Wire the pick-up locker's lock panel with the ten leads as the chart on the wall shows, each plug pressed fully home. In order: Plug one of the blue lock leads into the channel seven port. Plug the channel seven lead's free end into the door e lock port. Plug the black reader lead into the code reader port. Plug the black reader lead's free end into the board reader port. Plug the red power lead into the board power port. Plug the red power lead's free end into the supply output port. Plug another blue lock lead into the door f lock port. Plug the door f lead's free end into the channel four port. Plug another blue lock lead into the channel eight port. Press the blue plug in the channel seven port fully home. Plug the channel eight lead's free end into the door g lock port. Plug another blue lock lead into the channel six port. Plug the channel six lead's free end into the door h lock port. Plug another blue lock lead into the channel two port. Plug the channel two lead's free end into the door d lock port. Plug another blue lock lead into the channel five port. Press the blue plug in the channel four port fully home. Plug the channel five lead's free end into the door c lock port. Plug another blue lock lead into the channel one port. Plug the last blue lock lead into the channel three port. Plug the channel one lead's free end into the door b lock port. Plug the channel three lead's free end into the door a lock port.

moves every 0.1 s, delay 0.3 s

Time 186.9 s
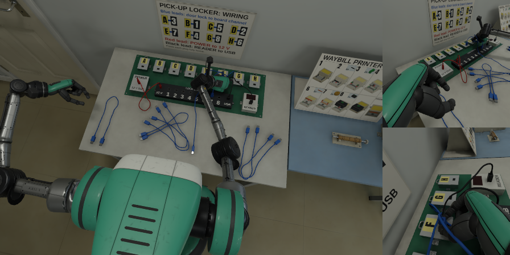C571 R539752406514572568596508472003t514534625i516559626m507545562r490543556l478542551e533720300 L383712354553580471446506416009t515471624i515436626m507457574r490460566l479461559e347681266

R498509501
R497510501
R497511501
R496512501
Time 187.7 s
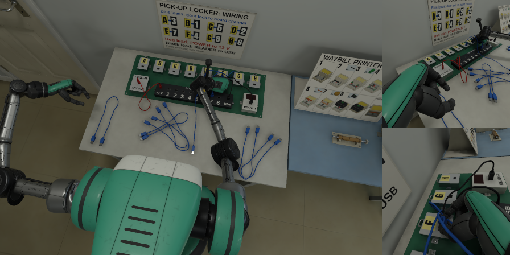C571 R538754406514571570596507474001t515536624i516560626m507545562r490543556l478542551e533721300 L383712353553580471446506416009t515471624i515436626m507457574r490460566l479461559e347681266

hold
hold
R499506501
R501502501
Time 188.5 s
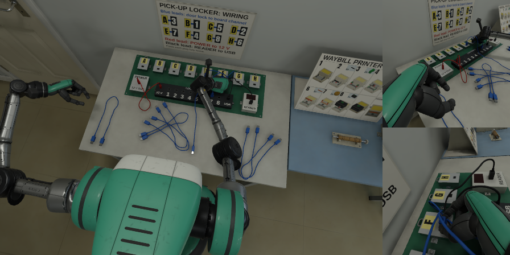C571 R538755406513572569596507474002t514535624i516560626m507545562r490543556l478542551e535721300 L383712354553580471446506416009t515471624i515436626m507457574r490460566l479461559e347681266

hold
R499499500
R500500500t504524490i505473487m500500502r500499502l500499501
Rt502507497i501491496m500499507r500498506l501499502
R500498499t502494500i500505499m500500507l501498507
R499491494t502492500i499507499m499499509l500498505
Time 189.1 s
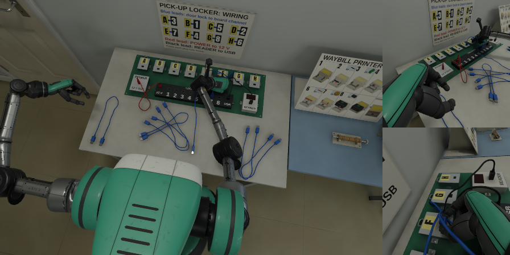C571 R538755406513572569596507474002t513535624i516560626m507545563r490542556l478542551e535721300 L383712354553580471446506416009t515471624i515436626m507457574r490460566l479461559e347681266

R498481488t502492500i499507499m499500507r500500502l500499503
R496471481499498502500t501495501m500499504r500500502l500500502
R494464477498494504500t500499500i500501500
R492460472497490507500r500500502e528508488
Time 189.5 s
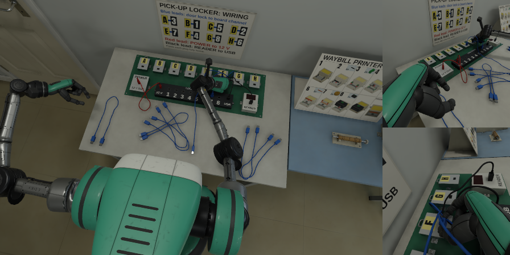C571 R538751404513571569596507474011t515528624i515565625m506544573r490541562l478539557e537722299 L383712354553579471446506416009t515471624i515436626m507457574r490460566l479461559e347681266

R489461467495486509500r500500502l500500501e528506488
R485469462492483510500r500500502e524507487
R482480459489481509500e518508487
R484490464488484506500l501500501e511506491
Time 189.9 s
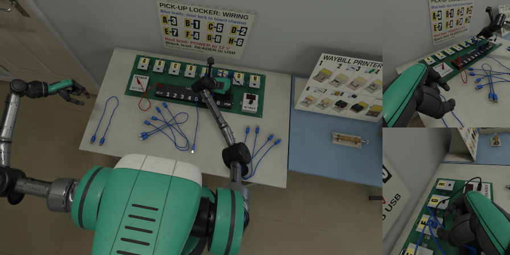C571 R534736393498575567598515486013t515527624i515567625m507543574r490540564l478540558e548725295 L383712354553579471446506416009t515471624i515436626m507457574r490460566l479461559e347681266

R487494472488487504500e506502496
R488495478489489502500e513491501
R486494477488488501500e537463505
R484495470483487500500e548439509
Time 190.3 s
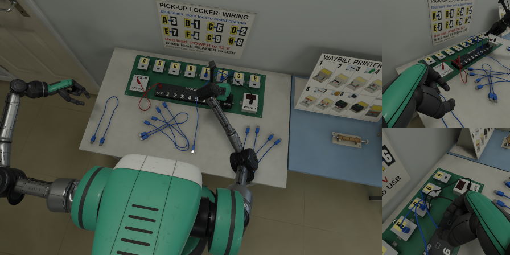C571 R527730378477582552597523505012t515527624i515566625m507543574r490541566l479539559e553728291 L383712354553579471446506416009t515471624i515436626m507457574r490460566l479461559e347681266

R484496463477487498500e539428510
R481498461474489496500e520429512
R479498462473491495500e504431513
R479500462471495493500e489435515
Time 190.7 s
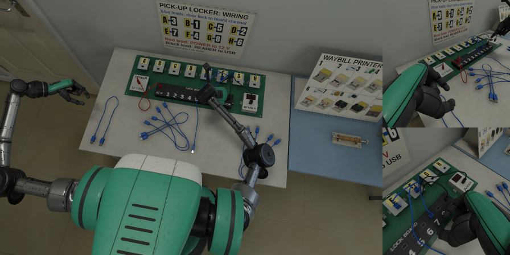C571 R521729367471590532596525516012t515527624i515566625m507543574r490541566l479539560e564715293 L383712354553579471446506416009t515471624i515436626m507457574r490460566l479461559e347681266

R479500463471498492500e479440514
R479502463472501490500e467447515
R479505463473504490500e462456513
R479509463474507490500e460467511
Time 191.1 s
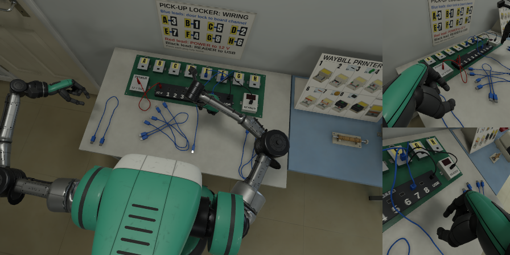C571 R512730347480597489596521516012t515527624i515566625m507543574r490541566l479539560e565682299 L383712354553580471446506416009t515471624i515436626m507457574r490460566l479461559e347681266

R479515465476509491500e459478510
R482524469478510492500e459489510
R486532474482510493500e464499509
R490534480487509494500e473510508
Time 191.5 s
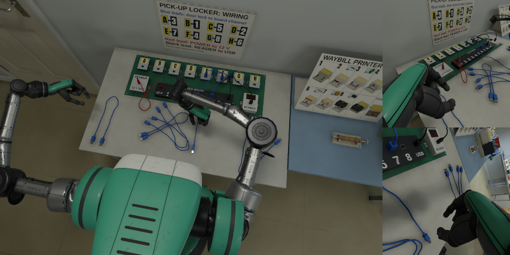C571 R504734330492590456599510502012t515527624i515566625m507543574r490541566l479539560e549668304 L383712354553580471446506416009t515471624i515436626m507457574r490460566l479461559e347681266

R493531485491507496500e484516506
R497526489e493514504
R499520492
R499510495
